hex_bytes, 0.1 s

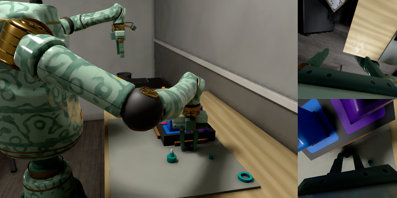R 127 423 729, 1 100 0, 100 -1 -6, 30. L -158 196 1327, 1 100 0, 24 0 -97, 110. Base. Camera 449, -1 33 94, 100 2 0

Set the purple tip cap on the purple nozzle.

800800800800800800FFF800800800800800800000800800800
